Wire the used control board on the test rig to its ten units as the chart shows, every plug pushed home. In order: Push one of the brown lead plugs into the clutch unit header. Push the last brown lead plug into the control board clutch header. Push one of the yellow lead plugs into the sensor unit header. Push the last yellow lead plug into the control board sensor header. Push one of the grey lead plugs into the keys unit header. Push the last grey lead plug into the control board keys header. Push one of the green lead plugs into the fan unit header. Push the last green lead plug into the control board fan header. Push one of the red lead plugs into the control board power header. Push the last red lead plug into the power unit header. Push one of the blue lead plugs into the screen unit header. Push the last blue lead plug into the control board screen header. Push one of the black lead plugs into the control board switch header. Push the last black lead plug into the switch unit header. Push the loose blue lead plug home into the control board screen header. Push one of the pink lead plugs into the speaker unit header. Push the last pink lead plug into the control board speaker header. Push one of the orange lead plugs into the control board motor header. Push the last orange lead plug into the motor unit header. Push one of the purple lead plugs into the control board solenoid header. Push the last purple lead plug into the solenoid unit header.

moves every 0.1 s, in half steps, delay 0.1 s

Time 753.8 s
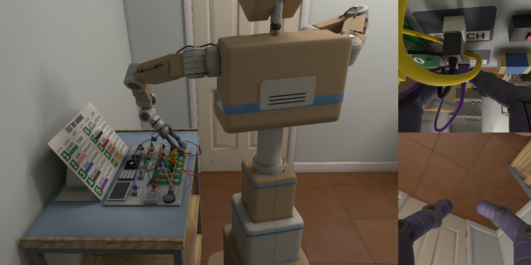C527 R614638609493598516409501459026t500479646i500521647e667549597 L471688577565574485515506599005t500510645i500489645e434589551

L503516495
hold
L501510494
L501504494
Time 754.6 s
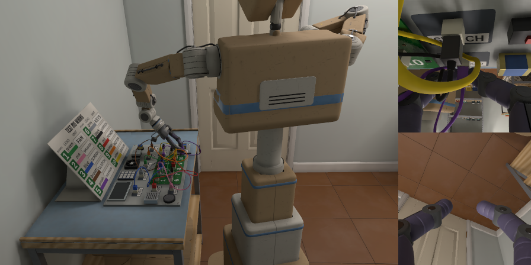C527 R614639610493598516409501459026t500479646i500521647e667549597 L471688577565574485515506599005t500510644i500488645e434589551

hold
Lt500474484i500540473
Lt500486492i500525486
Lt500506500i500500498
Lt500515502i500487501
Lt500516502i500485502
Li500484502
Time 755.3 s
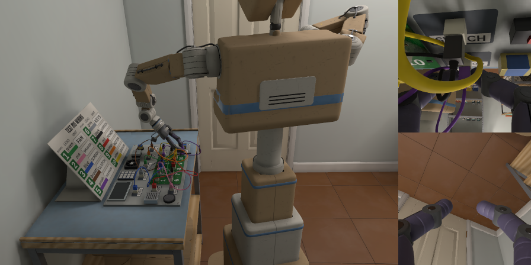C527 R614638609493598516409501459026t500479646i500521647e667549597 L471688577565574485515506599012t500516645i500487645e434589550

Lt500504500i500488501
hold
L498490499t500499500
L487476500i500498500
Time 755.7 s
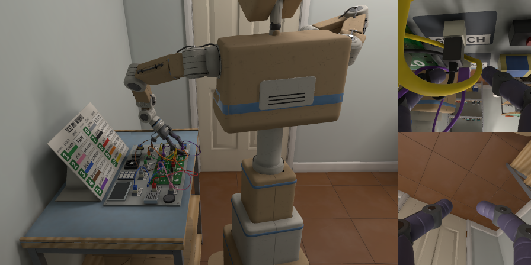C527 R614638610493598516409501459026t500479646i500521647e667549597 L471688577565574485515506599040t500526646i500470647e434589551

L476460504i500501500
L471440506500498500500i500504500
L473420505501496503500i500505500
L482400500501490507500
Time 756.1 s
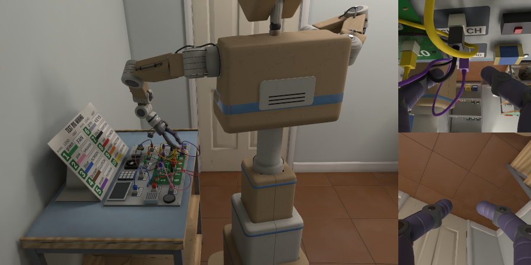C527 R614638610493598516409501459026t500479646i500521647e667549597 L466681578565575486514506599039t500526646i500470647e432584549

L491390487500486513500i500503500
L492392461501482516500
L489410428500478518500
L483446398499474520500
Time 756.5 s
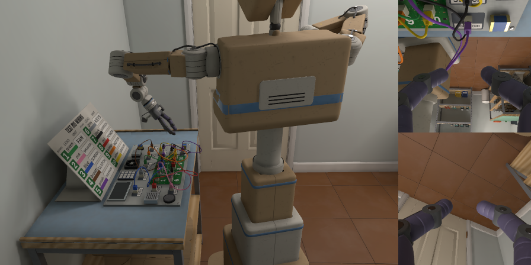C527 R614638610493598516409501459026t500479646i500521647e667549597 L462660576559580493504505600035t500526646i500475647e424571533

L478474380498472521500
L478492376498472523500
L477498373495470524500
L478498376494468526500e544498365
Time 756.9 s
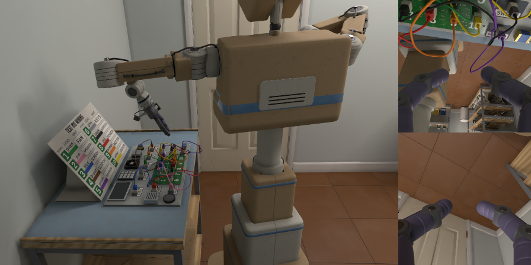C527 R614638609493598516409501459026t500479646i500521647e667549597 L457653553546589505483504598034t500526646i500475647e423572499

L479498374491466527500e554460375
L476498371489466528500e564434391
L476498377487466527500e570440403
L475498379488466525500e582454415
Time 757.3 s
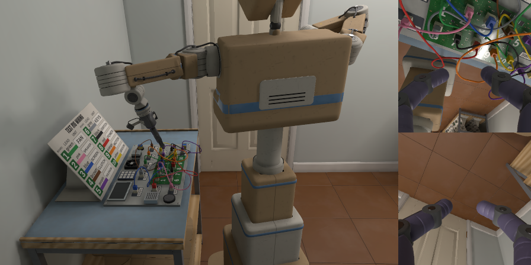C527 R614638609493598516409501459026t500479646i500521647e667549598 L452653527527596509459503591034t500526646i500475647e435566471

L477498375486466524500e586446424
L477500375484468523500e586446437
L479498383485470522500e569426469
L479500387487474518500e538388514
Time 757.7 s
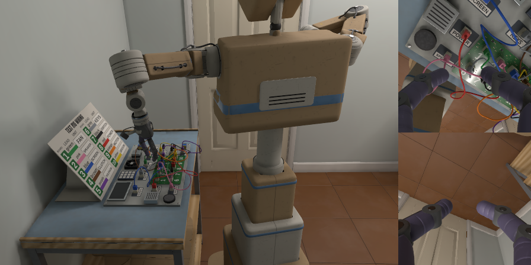C527 R614638609493598516409501459026t500479646i500521647e667549598 L446653501508600504438502578034t500526646i500475647e453555455

L478498391486476515500e508380546
L477498393486476515500e498412550
L477496393489478514500e501446534
L479498401489482513500e503472517
